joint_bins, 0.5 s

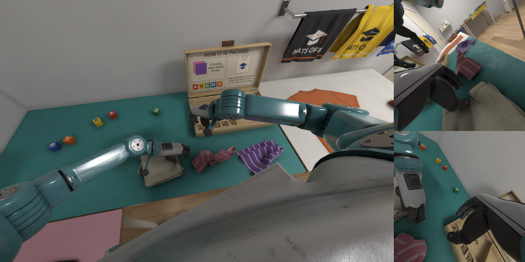R joints 33 53 -51 128 28 -72 49, 416 -198 943, 1 0 -100, 97 24 1, 47, tips 15 16 124, 21 78 125, 4 77 125. L joints 59 11 -95 69 107 -33 -65, 385 -86 813, -3 -20 -98, 12 97 -21, 36, tips 15 -22 124, 21 -72 125, 4 -72 125. Torso joints 379. Base. Head -26 56. Camera 109 -32 1424, 50 -25 -83, -44 -90 0

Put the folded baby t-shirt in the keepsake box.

128 128 128 128 128 128 128 124 128 128 128 128 128 128 128 128 128 135 126 123 134 121 130 145 95 128 128 128 128 128 128 128 128 128 128 128 128 128 128 128
